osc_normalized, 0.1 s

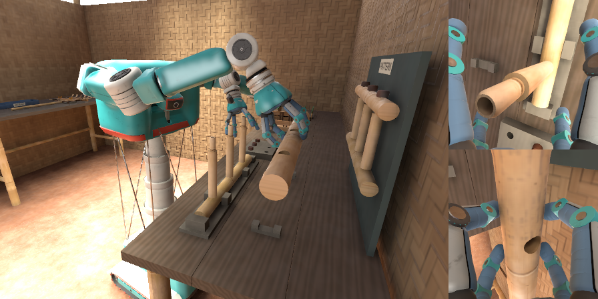R 726 -233 291, 57 13 -81, 71 -58 41, 53, tips 0 -35 122, 31 0 123, 0 31 123, -35 0 122. L 428 78 189, 46 -23 -86, -46 -89 0, 126, tips 0 72 123, 73 0 123, 0 -72 123, -69 0 126. Base. Camera 878 -755 449, -51 79 -34, 84 55 2

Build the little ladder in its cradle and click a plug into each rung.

[0.000, 0.000, 0.000, 0.000, 0.000, 0.000, 0.39, 0.000, 0.000, 0.000, 0.000, 0.000, 0.006, 0.000, 0.000, 0.006, 0.000, 0.000, 0.006, -0.020, 0.012, 0.059, 0.000, 0.000, 0.000, -0.72, 0.000, -0.027, 0.000, -0.026, 0.000, 0.001, 0.000, 0.026, 0.000, 0.025, 0.000, 0.000, 0.000, 0.000, 0.000]
